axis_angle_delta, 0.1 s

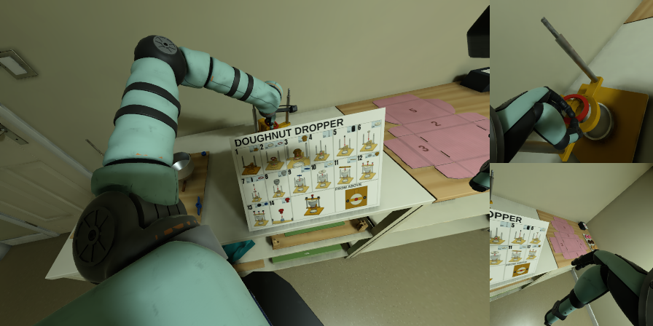R 406 10 371, 0 0 -100, 100 0 0, 81, tips 13 -10 103, 18 89 104, 3 90 105. L 528 482 118, 2 -3 -100, -59 -80 1, 0, tips 15 -29 90, 16 -45 92, 5 -37 54. Base. Head 52 41. Camera 132 68 530, 34 59 -73, 78 -61 -13

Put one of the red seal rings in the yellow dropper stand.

right position: 0.0 0.0 0.0
left position: 0.0 0.0 -0.4; rotation: 0.52 0.30 -0.80 0.3; thumb: 0.1 -0.4 -0.2; index: 0.0 0.4 -0.2; middle: 0.0 0.0 0.0
base: 0.0 0.0 0.0
